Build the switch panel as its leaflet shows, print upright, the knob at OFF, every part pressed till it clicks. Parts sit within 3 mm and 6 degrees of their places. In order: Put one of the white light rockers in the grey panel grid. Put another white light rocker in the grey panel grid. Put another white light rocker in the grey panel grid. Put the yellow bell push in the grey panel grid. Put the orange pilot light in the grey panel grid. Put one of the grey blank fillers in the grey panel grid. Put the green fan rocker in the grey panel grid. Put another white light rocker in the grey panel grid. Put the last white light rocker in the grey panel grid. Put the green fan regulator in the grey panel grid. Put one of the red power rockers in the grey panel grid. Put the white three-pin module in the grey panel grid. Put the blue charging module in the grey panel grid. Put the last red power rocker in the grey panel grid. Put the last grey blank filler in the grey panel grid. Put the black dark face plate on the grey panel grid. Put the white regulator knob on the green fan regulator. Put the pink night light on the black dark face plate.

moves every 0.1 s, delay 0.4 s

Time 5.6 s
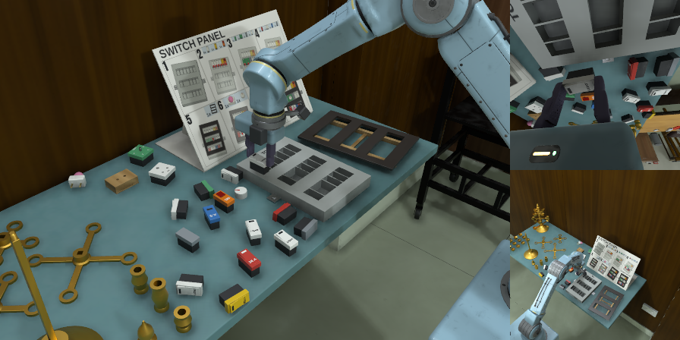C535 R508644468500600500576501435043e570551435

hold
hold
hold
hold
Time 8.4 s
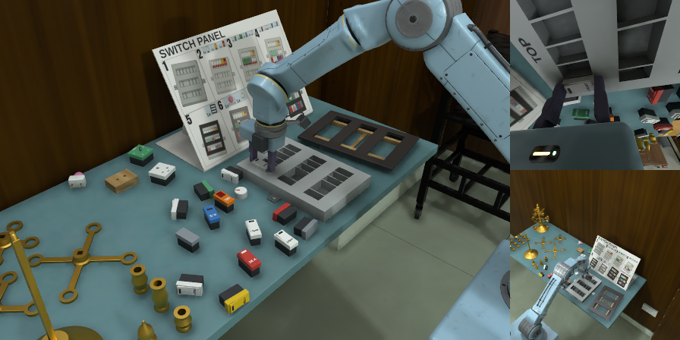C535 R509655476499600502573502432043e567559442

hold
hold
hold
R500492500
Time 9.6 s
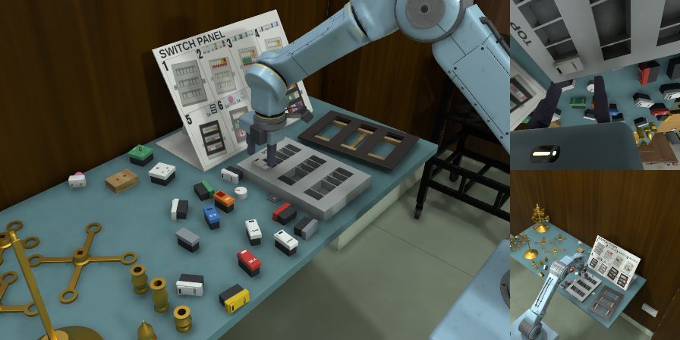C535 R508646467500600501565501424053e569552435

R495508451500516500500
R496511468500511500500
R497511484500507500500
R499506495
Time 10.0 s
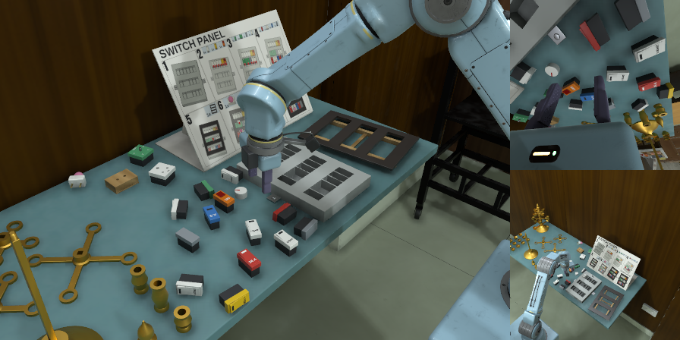C535 R505644437500600501539501408053e567544417

hold
R500500500
hold
hold
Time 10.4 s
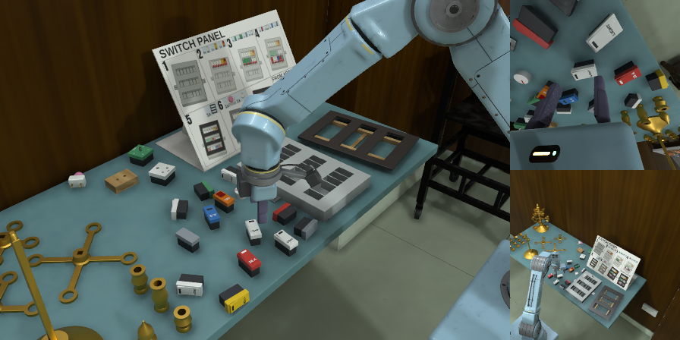C535 R503648422500600501522501402053e564544408

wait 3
R499505500500499500500
R497510500499497500500e493506499
R496517500e489510500
R496520499500498500500e488512502
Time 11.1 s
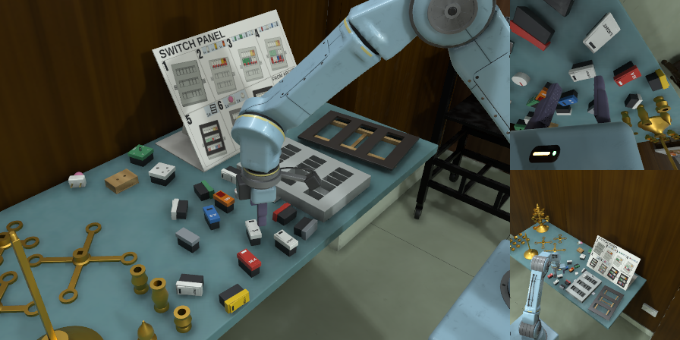C535 R503648422500600500522501402053e563544408

R497517499
R498511499500499500495
R499505500500500500500
R500502501
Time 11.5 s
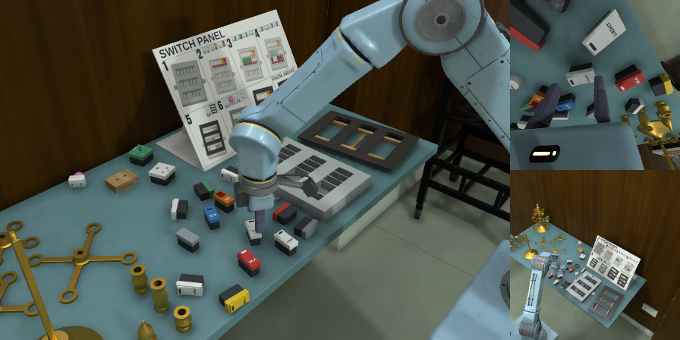C535 R502654422500600500524500403053e561547408

R500500501
R500500501500500500485
hold
R500500500
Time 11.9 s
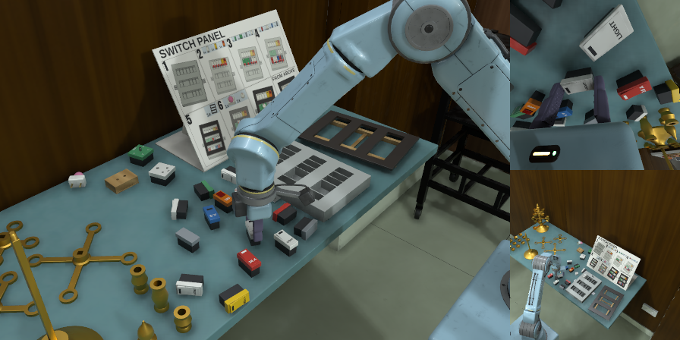C535 R501658422500600500525500403048e558550409

hold
hold
hold
hold
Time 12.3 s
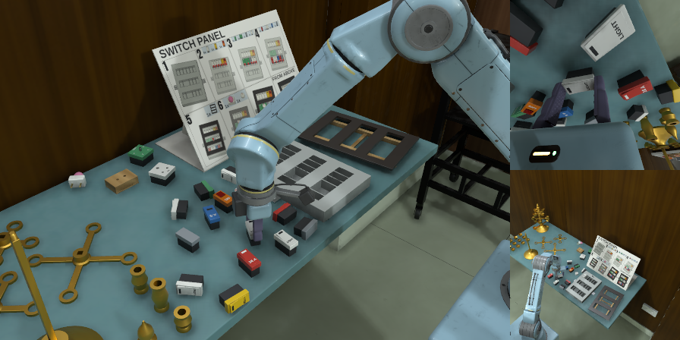C535 R501658422500600500525500403044e558550409

hold
R500492500
R501484503500499500500
R503477517500494500500
R506474534500489500500
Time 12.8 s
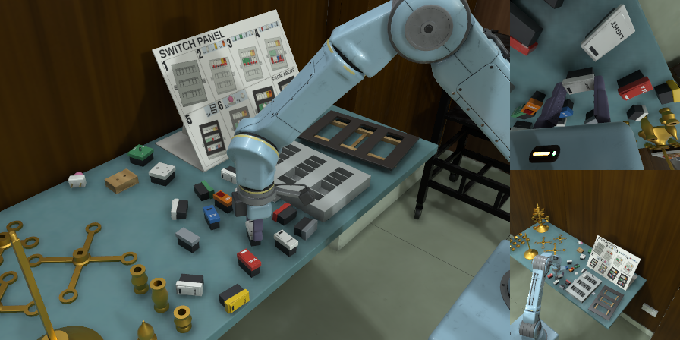C535 R501658422500600500525500403043e558550409

R510476550500486500500
R511481557500485500500
R511485562500485500500
R512489562499485500500
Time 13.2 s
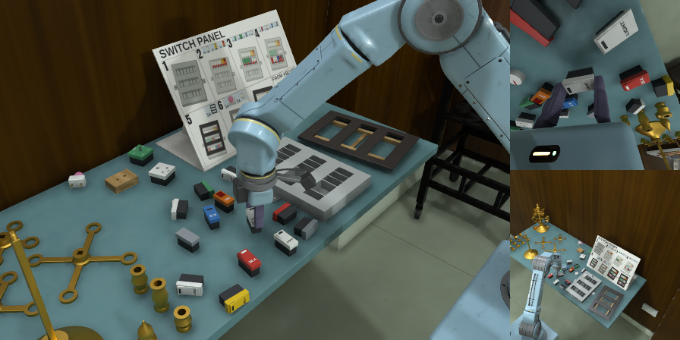C535 R502650427500600500531500405043e561547410

R512492563499484501500
R511496561500484501500
R510502553501485500500
R508508541500488500500
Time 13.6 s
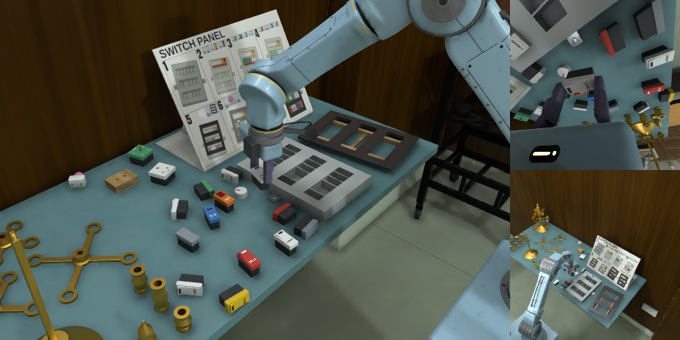C535 R507642452500600500551500414043e568546423

R504512523500492500500
R502513508
R500508500
hold
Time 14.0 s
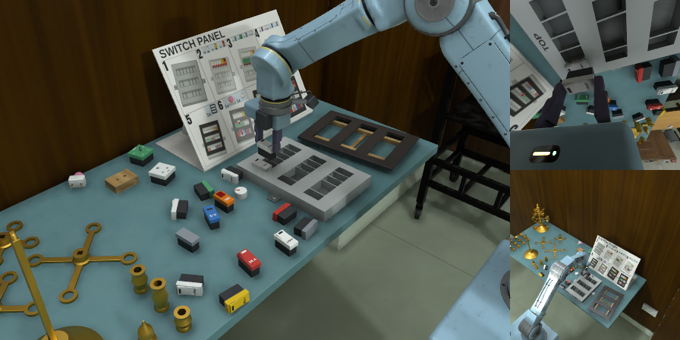C535 R512642476500600500570500428043e572551437

hold
hold
hold
hold
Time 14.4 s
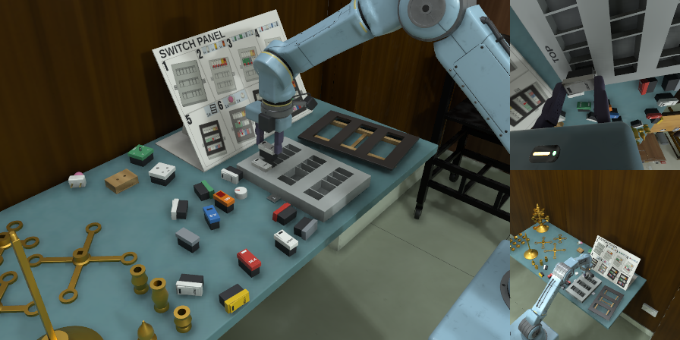C535 R512646480500600500573500431043e572555442

hold
R500501501501500500500
R500504501
R500509500
R500513500
R500514500
R500513500
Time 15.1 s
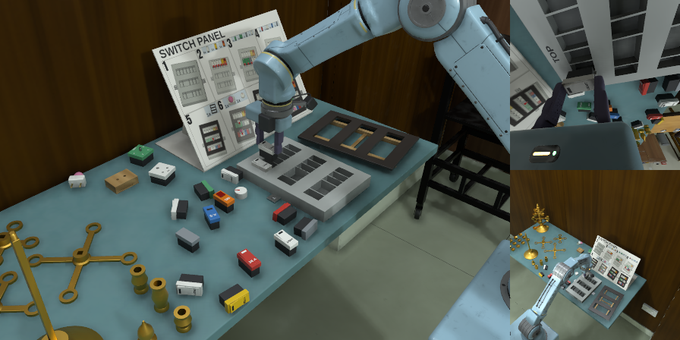C535 R512646480500600501573500431043e572555442

R500508500
hold
R500503500500500500500
hold
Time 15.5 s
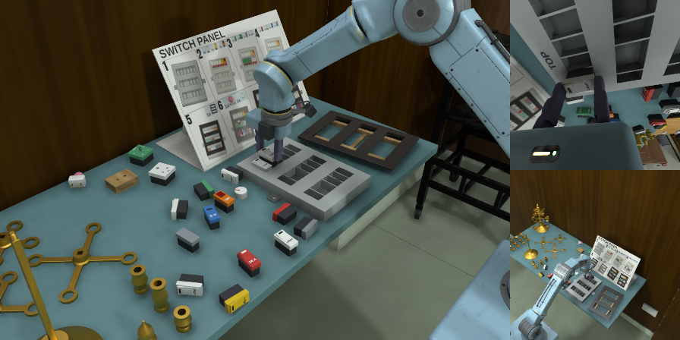C535 R512651480500600501573500431043e571557443

hold
R500508500
R500514500
R500518500
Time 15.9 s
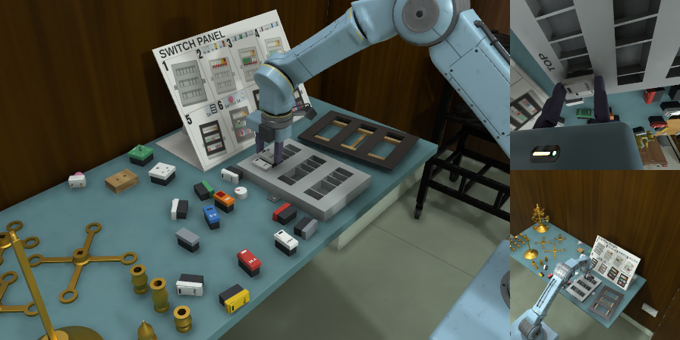C535 R512652480500600501573501431043e570558443

R500517500
R500517500
hold
hold
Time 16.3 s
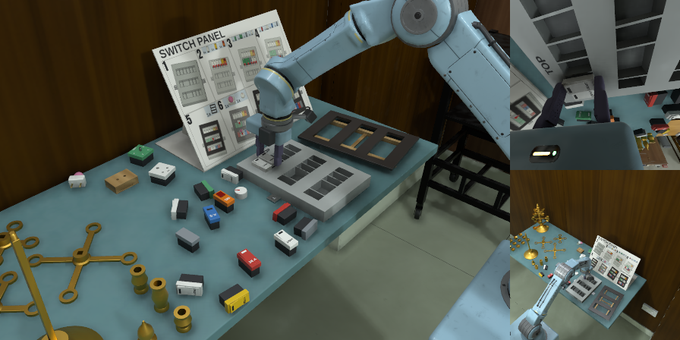C535 R512654480499600502573502432043e570558444

R500507500
R500501500
R500500500
R500499500499500499510
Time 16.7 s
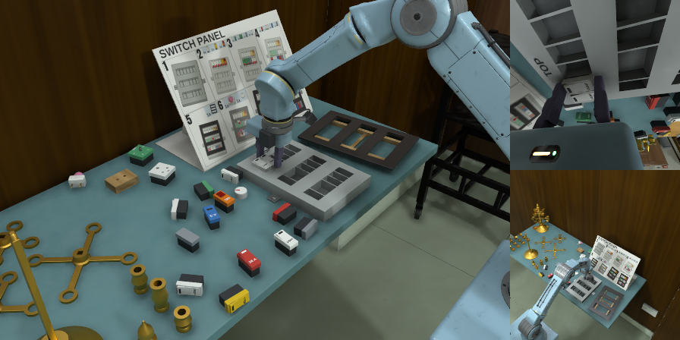C535 R512655480499600502573502432043e570559444

R500499500500500500509
hold
hold
hold
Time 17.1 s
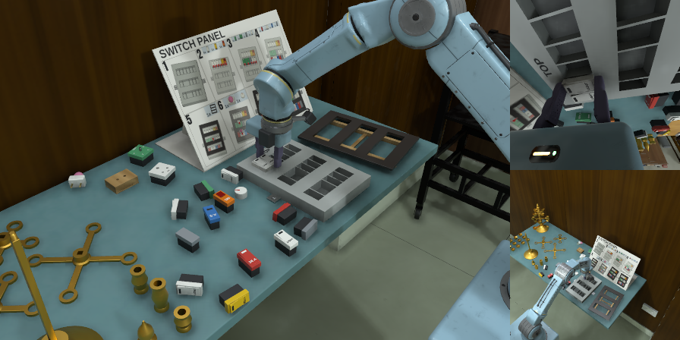C535 R512655480500600501573501432043e570559444

hold
R500492500
R501483496
R503477481500501500500
R506476463500502500500
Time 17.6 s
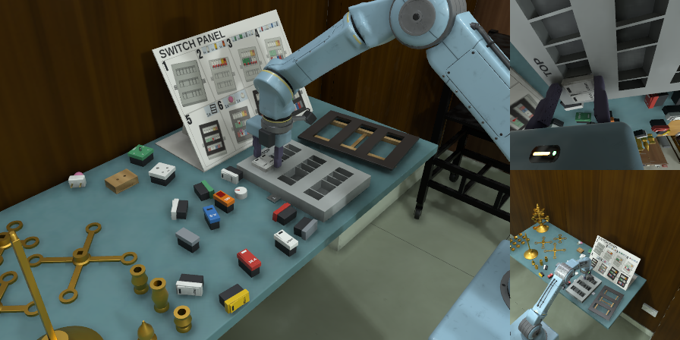C535 R512655480500600501573501432053e570559444

R507481447500502500500
R509488439500502500500
R509494435499502499500
R509497434499503499500
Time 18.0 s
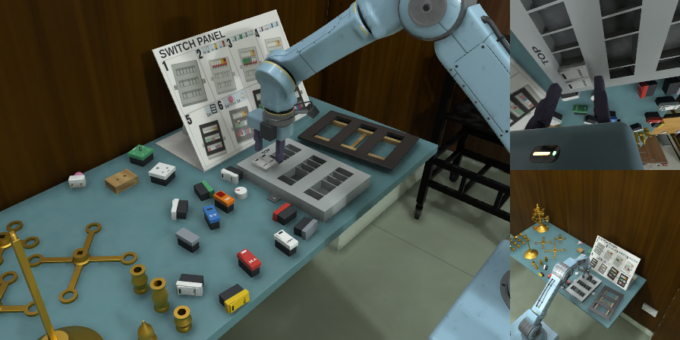C535 R513648475500600501572501431053e572554441

R508501435
R508503436500502500500
R508506444500502500500
R506509456499502500500
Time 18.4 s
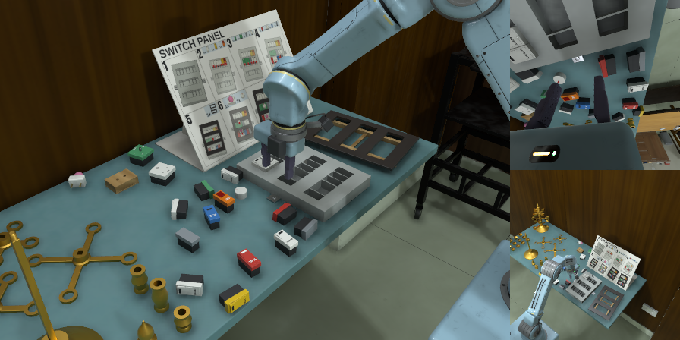C535 R517643448500600501570500428053e576542427

R504511472
R502510485500501500500
hold
R500502499
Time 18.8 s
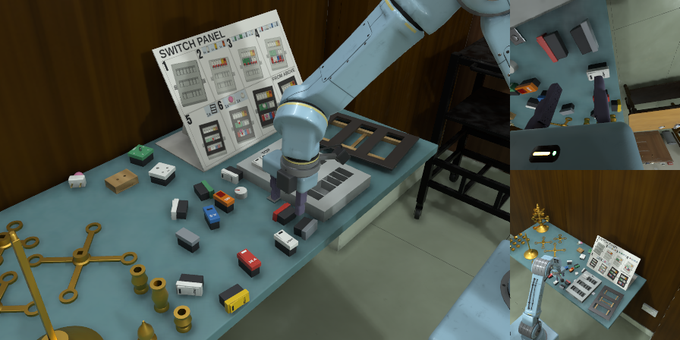C535 R521645423500600501567501426053e577536413

hold
hold
hold
hold
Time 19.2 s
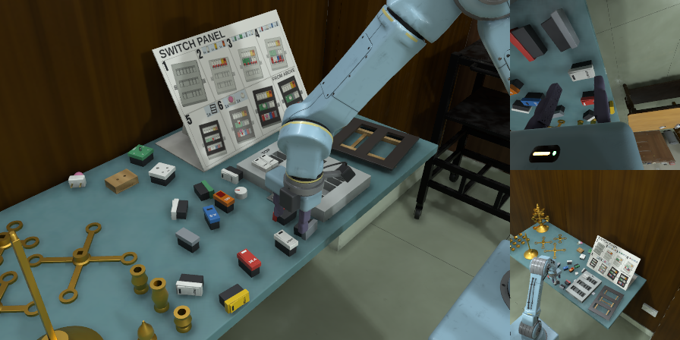C535 R521648417500600500566500425053e575536410

hold
R499503499
R498506499
R496512498
R496516498500499500500
R497516498
R498514499
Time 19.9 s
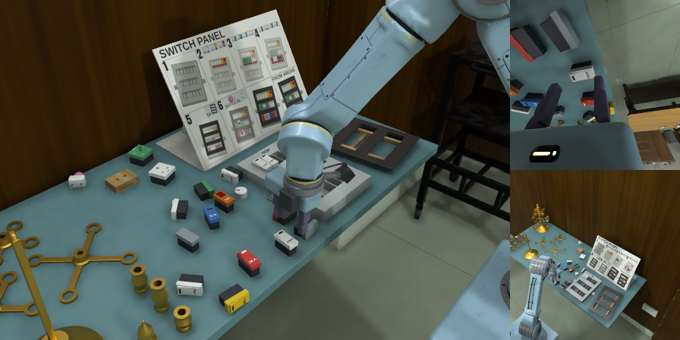C535 R521649417500600500566500425053e574537410

R499510499
R499507499500500500495
R499503500
R499501501
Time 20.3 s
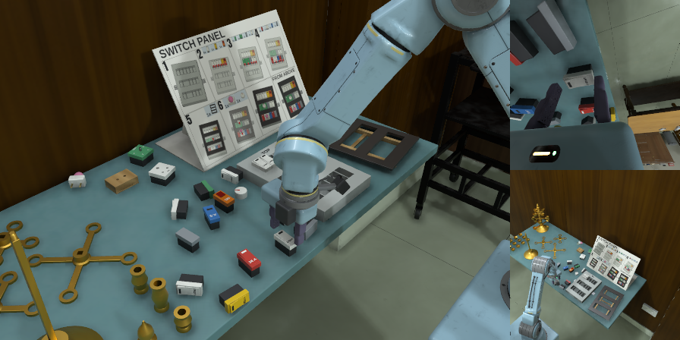C535 R520655416500600500567500426053e570540411

hold
R500500501500500500485
hold
hold
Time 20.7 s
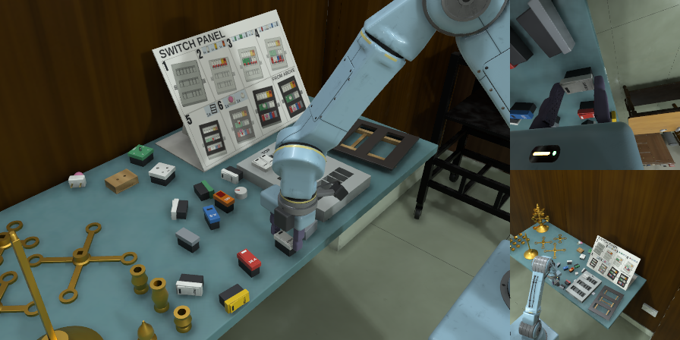C535 R519658416500600500567500426048e568542411

hold
hold
hold
hold
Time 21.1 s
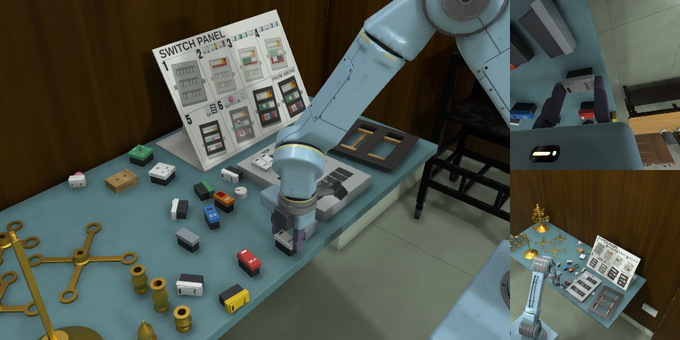C535 R519658416500600500567500426044e568542411

hold
R500492500
R500484502
R499477516
R498476533499499500500
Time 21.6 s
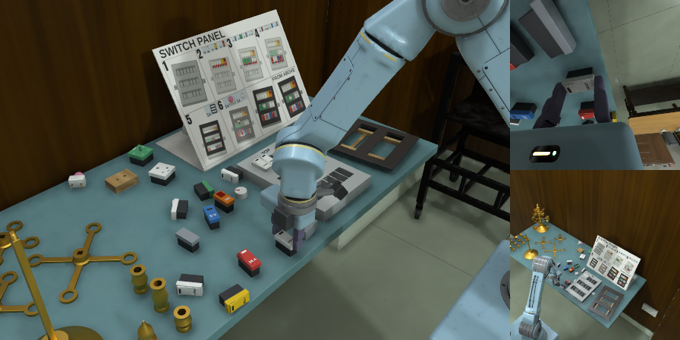C535 R519658416500600500567500426043e568542411

R498478548499498500500
R497482555500498500500e509501521
R497486558500498500500
R497489559500498500500
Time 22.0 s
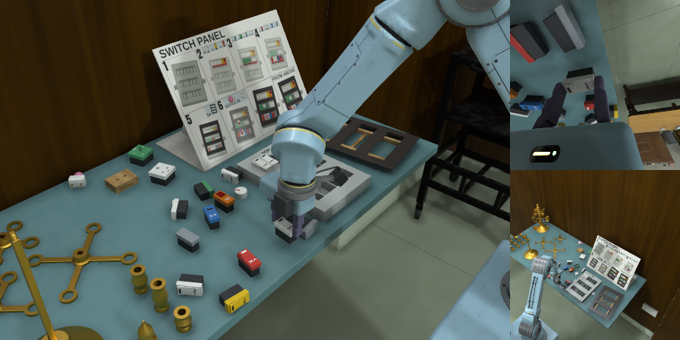C535 R519650421500600500567500426043e571539412

R497491561
R497493560500498500500
R497495561
R498499558500498501500
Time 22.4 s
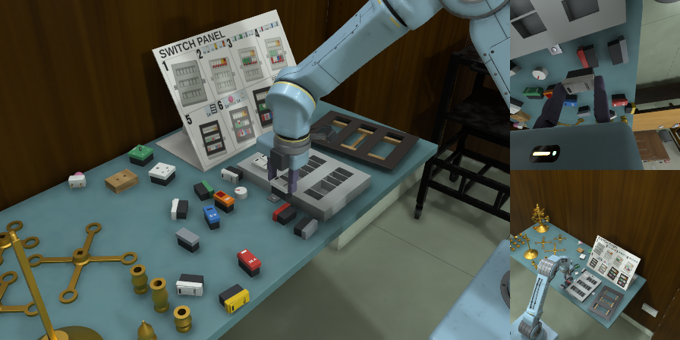C535 R518643444500600500570500428043e576540421

R498505549
R498510539501498500500
R499513521
R500513507
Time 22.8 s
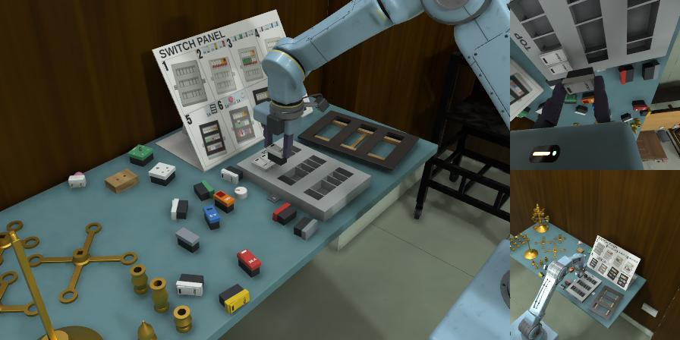C535 R516640471500600499571499430043e576546434

hold
R500502500
R500500500
hold
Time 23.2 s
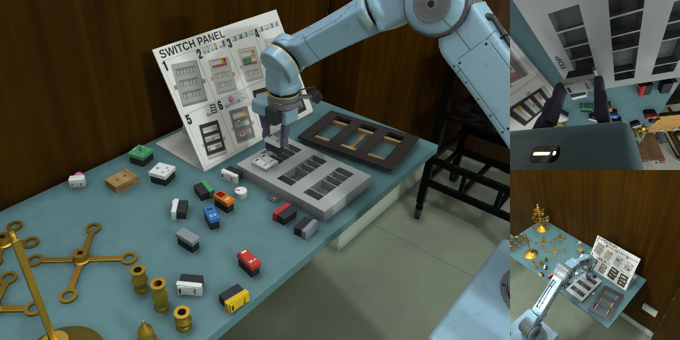C535 R516644484500600500573500432043e575554444

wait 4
R500501500
R500504500501500500500
R501509500
R501513500
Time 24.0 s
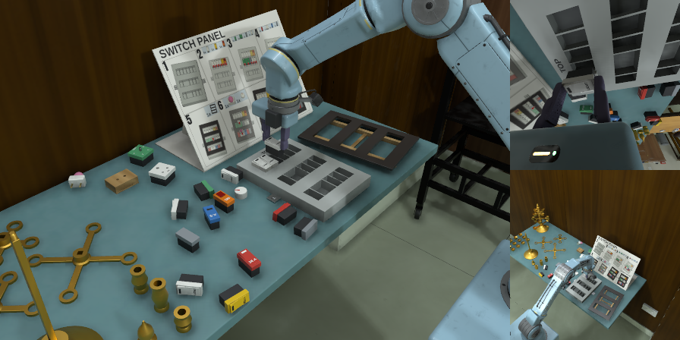C535 R516646484500600500573500432043e574555444

R500515501
R500514500
R500508500
hold
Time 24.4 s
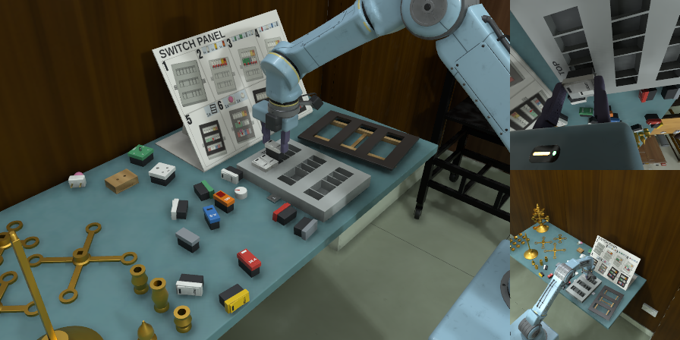C535 R516648484500600501573501432043e574555444

hold
R500507499
R500513499
R500516500
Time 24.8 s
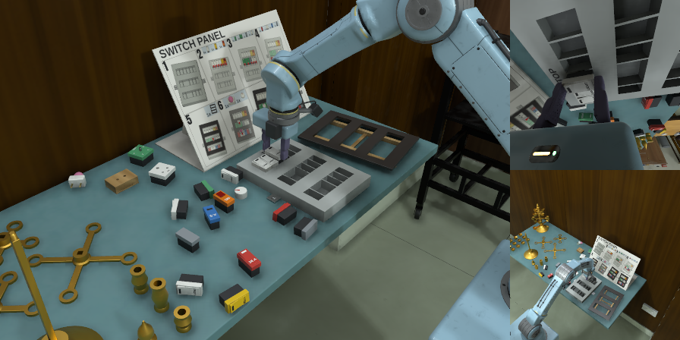C535 R516652484500600501573501432043e573557445

R500516499
R500515499
hold
hold
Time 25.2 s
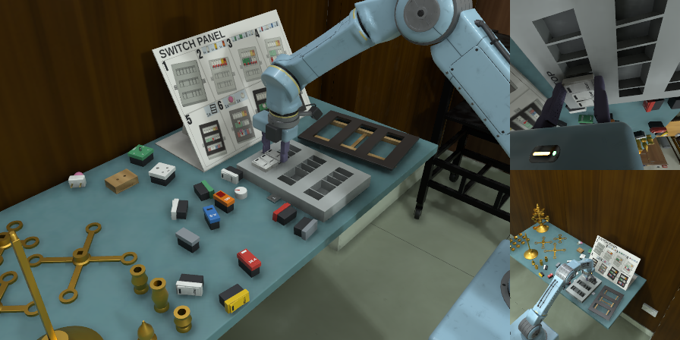C535 R516654484499600502573502432043e572558446

R500507499
R500502499
R500500499
R500499499499500499510
R500499499499500499509
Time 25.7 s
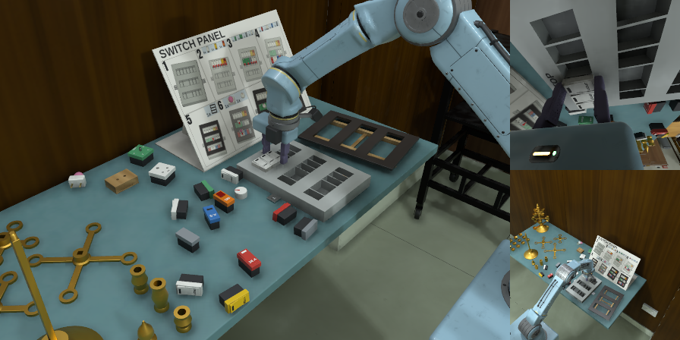C535 R516655484499600502573502432043e572559446

hold
R500500500500500500500
hold
hold
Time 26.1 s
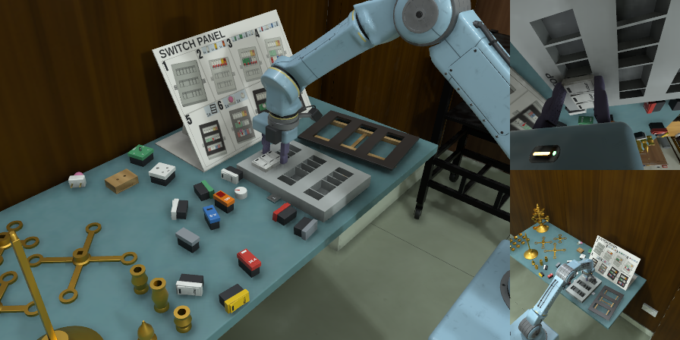C535 R516655484500600501573501431046e572559446

R500492500
R500485499500502500500
R497482496500512501500
R492486494499524501500
R486490491498532501500
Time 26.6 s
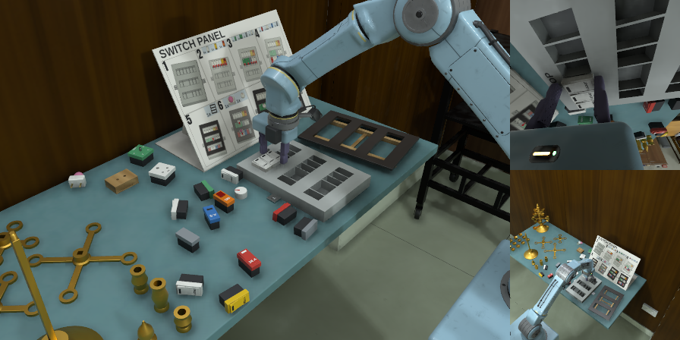C535 R516655484500600501573501432053e572559446

R482493491499536501500
R480495491499537502500
R479497492499537502500
R479499493500538502500
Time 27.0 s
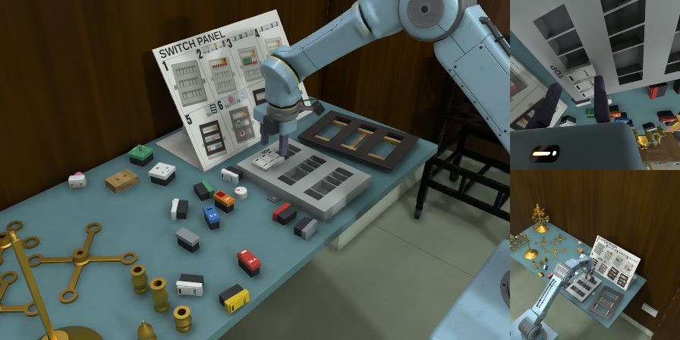C535 R515649483499600501559501419053e572556443

R478499493500538502500
R478499495501538502500
R479499497501538502500
R479500497501538502500
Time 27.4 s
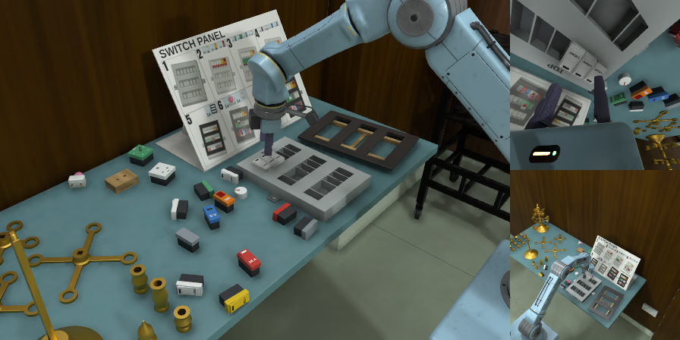C535 R507646479496600500508500400053e566556437

R480501498501538501500
R481502499502538501500
R481502500502538501500
R483502501502538501500
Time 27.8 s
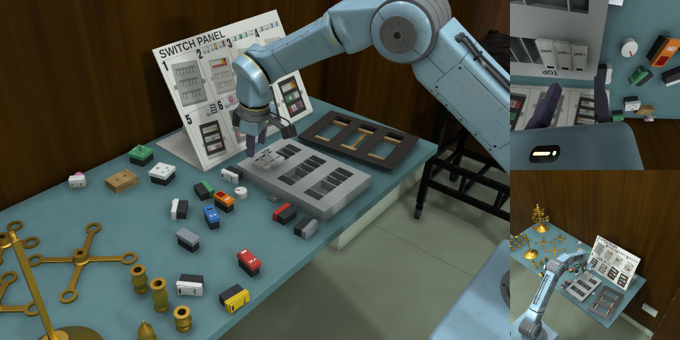C535 R497646477494600504453500412053e558559430

R484503502502538501500
R485504502503538500500
R487504503503537500500
R489505502502537500500
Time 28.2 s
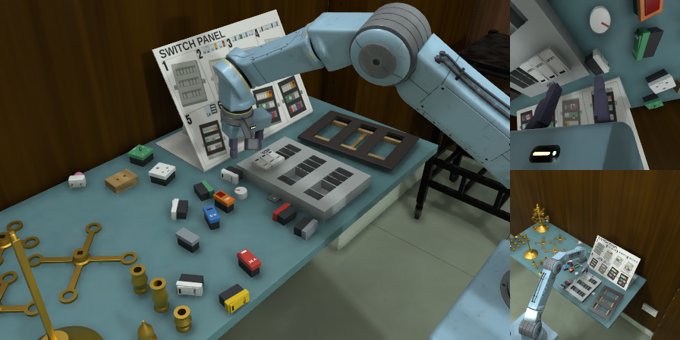C535 R489646476495599509413500451053e550566424

R491505503502536499500
R493507502502532499500
R496508502502527499500
R499506502501519500500
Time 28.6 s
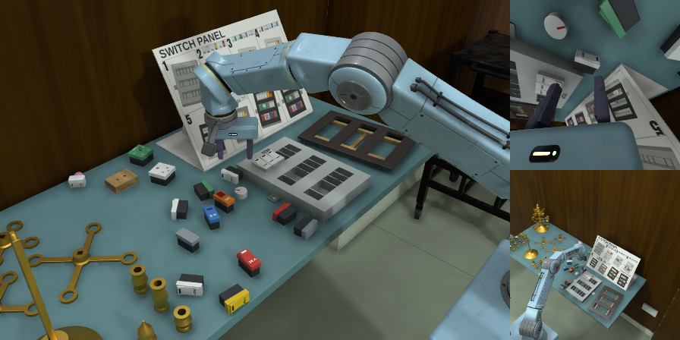C535 R482647477501599514400500506053e542576420

R499504502500511500500
R500502501500505500500
hold
hold
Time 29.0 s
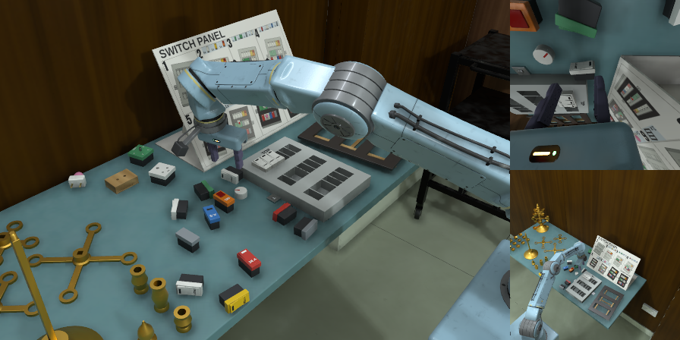C535 R479650478509599515415500552053e538587420

hold
hold
hold
hold
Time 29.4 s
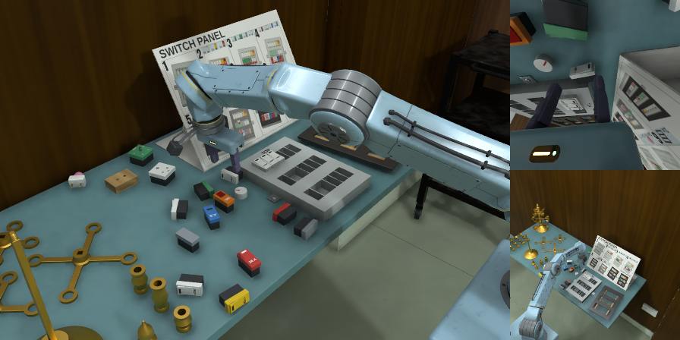C535 R479651478511598514421500561053e537589421

R500500500502500498500
R500501500505500496500
R500505500509499493500
R500507501513499490500
R500509500516499488500
R500511501516500489500
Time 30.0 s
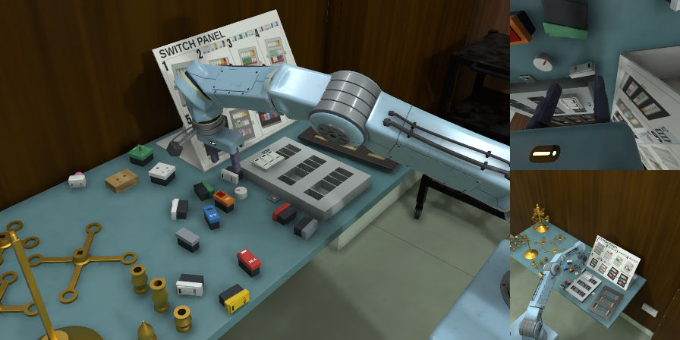C535 R479651478512598516421500561053e537590421

R502514502511500492500
R503517504506500496500
R503514504502500498500
R502509502500500499495
